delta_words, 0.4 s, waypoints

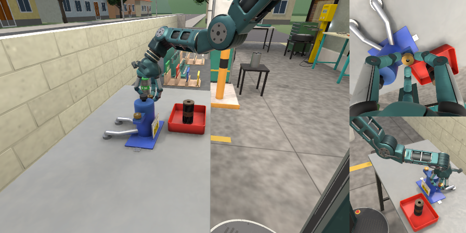R -100 321 743, 0 100 0, 94 0 35, 35, tips 0 -26 152, 22 13 152, -23 13 152. Base. Camera 461, 0 49 87, 100 -1 0

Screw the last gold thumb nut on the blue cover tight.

R right 4 up 2 away 21 close 1t500500500i500500500m500501500 B500500500
